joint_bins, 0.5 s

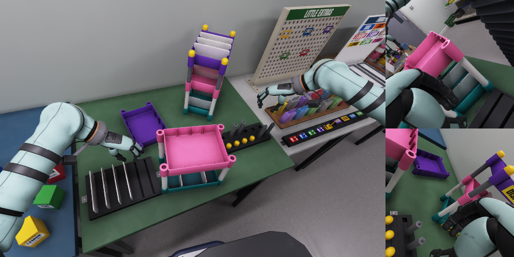R joints 53 63 -42 94 106 -71 4, 539 -239 988, 0 0 -100, 64 76 0, 31, tips 13 17 105, 18 61 105, 3 61 105. L joints 36 55 -27 89 133 -100 -39, 448 251 923, -4 -9 -99, 8 99 -10, 20, tips 13 -24 104, 18 -56 105, 4 -57 105. Torso joints 288. Base. Camera 154 175 1437, 58 -22 -79, -22 -97 11

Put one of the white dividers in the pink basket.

128 128 128 128 128 128 128 96 128 128 128 128 128 128 128 128 128 84 114 139 134 52 180 125 70 128 128 128 128 128 128 128 128 128 128 128 128 128
